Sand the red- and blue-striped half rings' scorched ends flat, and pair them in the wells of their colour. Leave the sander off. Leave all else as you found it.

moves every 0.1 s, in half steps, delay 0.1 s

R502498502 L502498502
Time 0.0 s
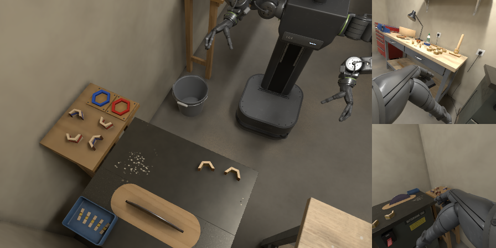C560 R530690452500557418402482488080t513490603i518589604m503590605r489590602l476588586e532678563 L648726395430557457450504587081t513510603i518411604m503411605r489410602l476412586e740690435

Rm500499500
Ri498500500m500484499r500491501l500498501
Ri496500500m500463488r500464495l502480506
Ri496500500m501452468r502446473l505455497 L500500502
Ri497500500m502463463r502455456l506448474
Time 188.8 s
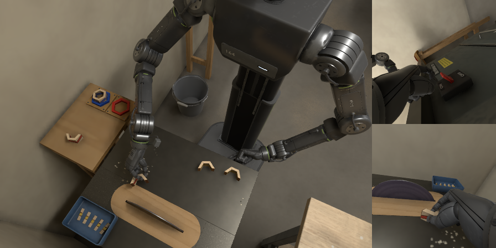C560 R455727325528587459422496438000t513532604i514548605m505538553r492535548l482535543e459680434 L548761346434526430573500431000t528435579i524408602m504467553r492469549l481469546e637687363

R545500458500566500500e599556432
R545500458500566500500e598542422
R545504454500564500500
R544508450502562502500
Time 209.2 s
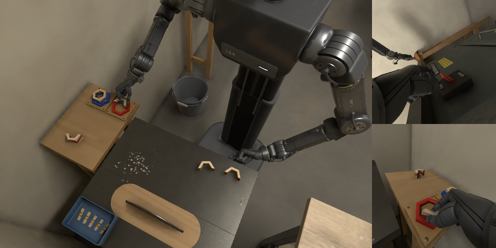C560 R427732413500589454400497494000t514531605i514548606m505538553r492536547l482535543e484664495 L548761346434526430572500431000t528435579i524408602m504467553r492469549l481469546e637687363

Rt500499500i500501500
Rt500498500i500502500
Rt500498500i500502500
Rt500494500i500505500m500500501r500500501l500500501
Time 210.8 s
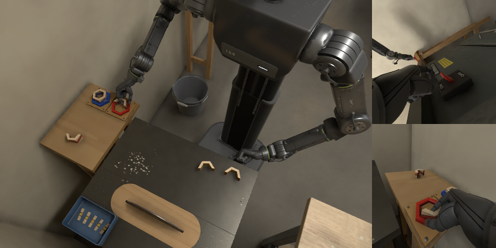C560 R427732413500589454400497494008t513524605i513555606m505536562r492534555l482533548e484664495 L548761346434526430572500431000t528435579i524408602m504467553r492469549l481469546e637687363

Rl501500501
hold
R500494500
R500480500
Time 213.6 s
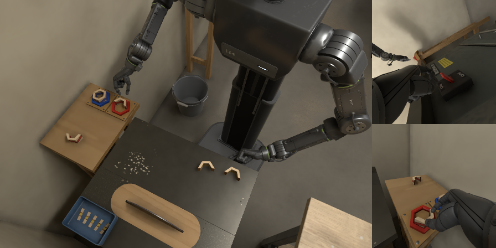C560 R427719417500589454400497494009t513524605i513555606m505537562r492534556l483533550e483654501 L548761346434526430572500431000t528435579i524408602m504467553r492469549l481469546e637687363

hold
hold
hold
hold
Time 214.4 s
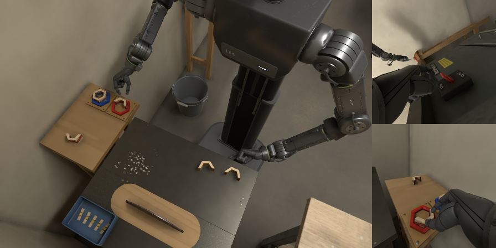C560 R427719417500589454400497494009t513524605i513555606m505537562r492534556l483533550e483654501 L548761346434526430572500431000t528435579i524408602m504467553r492469549l481469546e637687363

hold
hold
hold
hold
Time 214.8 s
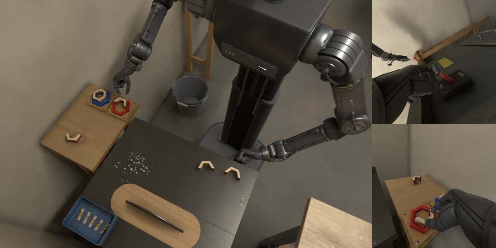C560 R427719417500589454400497494009t513524605i513555606m505537562r492534556l483533550e483654501 L548761346434526430572500431000t528435579i524408602m504467553r492469549l481469546e637687363

hold
hold
hold
hold
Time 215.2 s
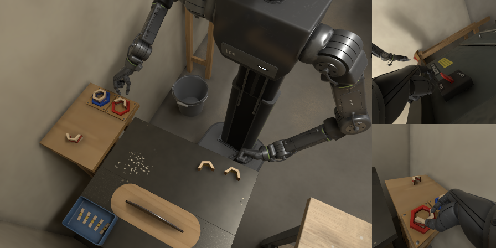C560 R427719417500589454400497494009t513524605i513555606m505537562r492534556l483533550e483654501 L548761346434526430572500431000t528435579i524408602m504467553r492469549l481469546e637687363

hold
hold
hold
hold
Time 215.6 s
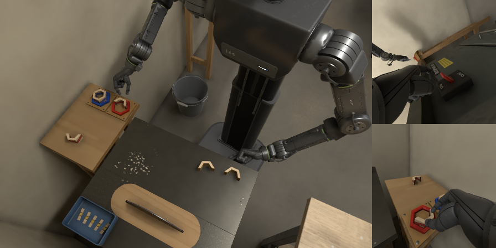C560 R427719417500589454400497494009t513524605i513555606m505537562r492534556l483533550e483654501 L548761346434526430572500431000t528435579i524408602m504467553r492469549l481469546e637687363

hold
hold
hold
hold
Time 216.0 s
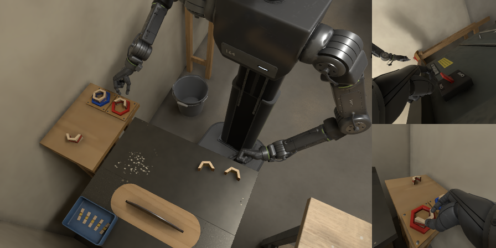C560 R427719417500589454400497494009t513524605i513555606m505537562r492534556l483533550e483654501 L548761346434526430572500431000t528435579i524408602m504467553r492469549l481469546e637687363

hold
hold
hold
hold
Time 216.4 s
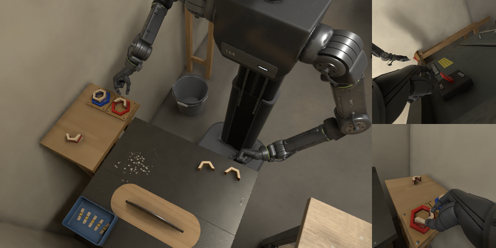C560 R427719417500589454400497494009t513524605i513555606m505537562r492534556l483533550e483654501 L548761346434526430572500431000t528435579i524408602m504467553r492469549l481469546e637687363

hold
R487498485498508500500
R471496468498514500500
R450496446498524502500
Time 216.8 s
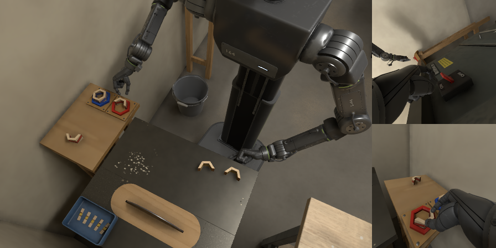C560 R426719416499588453400497496009t513524605i513555606m505537562r492534556l483533550e483654500 L548761346434526430572500431000t528435579i524408602m504467553r492469549l481469546e637687363

R435496431498532502500e451564434
R421498416498538502500
R415496408498542502500
R410498405498544502500
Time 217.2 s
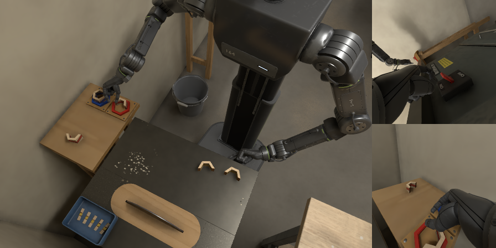C560 R414719405490588453401496514009t513524605i513555606m505537562r492534556l483533550e476664491 L548761346434526430573500431000t528435579i524408602m504467553r492469549l481469546e637687363

R410498403498544502500e453580359
R412502400498544502500e458570349
R414502402498542502500
R423504412498538502500
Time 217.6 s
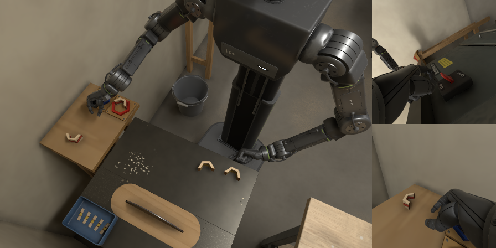C560 R399720390478587456408496538009t513524605i513555606m505537562r492534556l483533550e468678469 L548761346434526430573500431000t528435579i524408602m504467553r492469549l481469546e637687363

R432504423498534502500
R445504436498528502500
R458502451498522502500
R476500470500514502500
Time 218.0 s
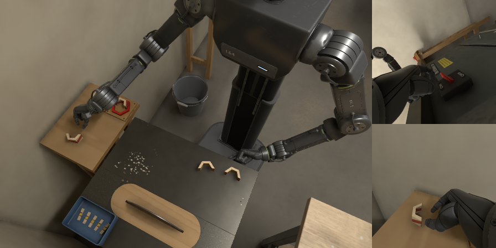C560 R387721377469587461417495555009t513524605i513555606m505537562r492534556l483533550e464683446 L548761346434526430573500431000t528435579i524408602m504467553r492469549l481469546e637687363

R489500487500508502500
hold
hold
hold
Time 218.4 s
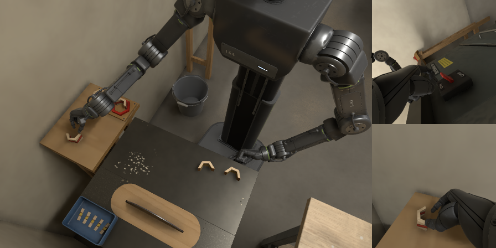C560 R385721375467587462419495559009t513524605i513555606m505537562r492534556l483533550e463683439 L548761346434526430572500431000t528435579i524408602m504467553r492469549l481469546e637687363

hold
R502498500
hold
hold
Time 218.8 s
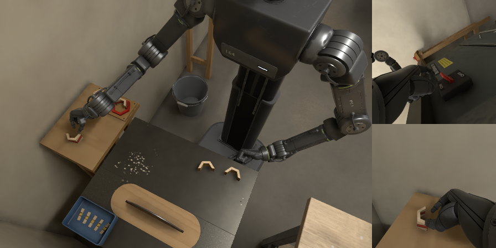C560 R384721375467586462419495559009t513524605i513555606m505537562r492534556l483533550e463684439 L548761346434526430572500431000t528435579i524408602m504467553r492469549l481469546e637687363

hold
R496514494
R489530489
R485546483
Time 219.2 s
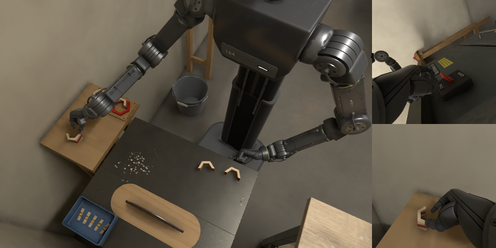C560 R384722374467586462419495559009t513524605i513555606m505537562r492534556l483533550e463684438 L548761346434526430572500431000t528435579i524408602m504467553r492469549l481469546e637687363

R487554483500502500500
R491552489
R498546496
R500528500e497498492
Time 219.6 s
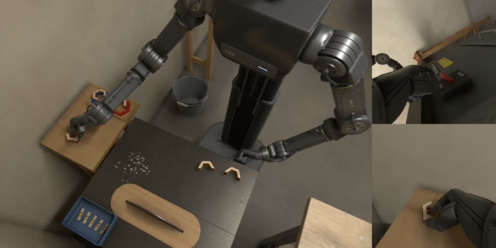C560 R382731371467587463420495560009t513524605i513555606m505537562r492534556l483533550e463684432 L548761346434526430572500431000t528435579i524408602m504467553r492469549l481469546e637687363

R502514502e496498498
hold
hold
hold
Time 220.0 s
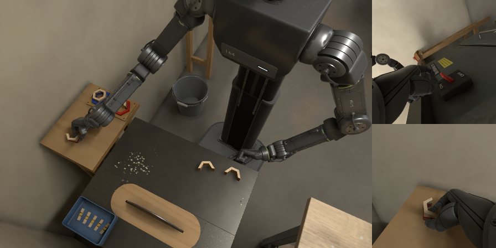C560 R382733372466587463420495560009t513524605i513555606m505537562r492534556l483533550e463684431 L548761346434526430572500431000t528435579i524408602m504467553r492469549l481469546e637687363

hold
hold
hold
R502498504
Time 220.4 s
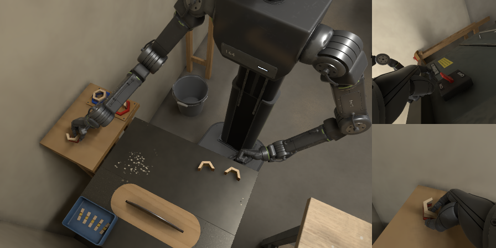C560 R382733371467587463420495560009t513524605i513555606m505537562r492534556l483533550e463684431 L548761346434526430572500431000t528435579i524408602m504467553r492469549l481469546e637687363

hold
hold
hold
hold
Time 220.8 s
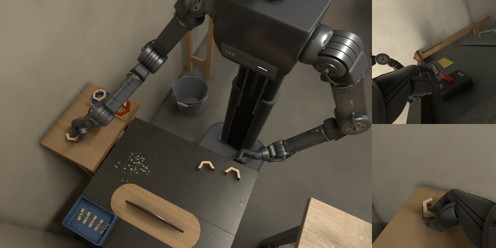C560 R382733372467587463420495560009t513524605i513555606m505537562r492534556l483533550e463684432 L548761346434526430572500431000t528435579i524408602m504467553r492469549l481469546e637687363

hold
hold
Rt499504500i500496500
Rt500507500i501493500
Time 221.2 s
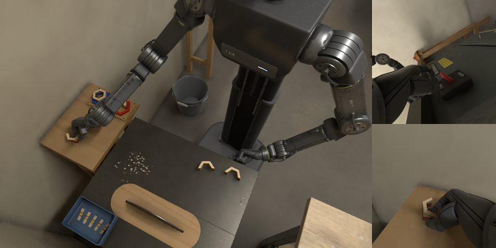C560 R382733372467587463420495560009t513524605i513555606m505537562r492534556l483533550e463684432 L548761346434526430572500431000t528435579i524408602m504467553r492469549l481469546e637687363

Ri501493500
Rt500507499i501492499
Rt500506499i501493499
Rt500505498i501494498
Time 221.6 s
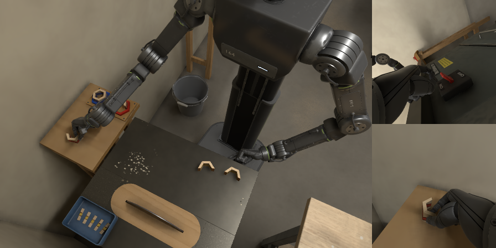C560 R382733372467587463420495560000t513530605i513548606m505537562r492534556l483533550e463684432 L548761346434526430572500431000t528435579i524408602m504467553r492469549l481469546e637687363

Rt501510496i502490496m500500498r500500498l500500499
Rt501514495i502487494m500500497l500500498
Rr500500497
Rm500500497l501500498
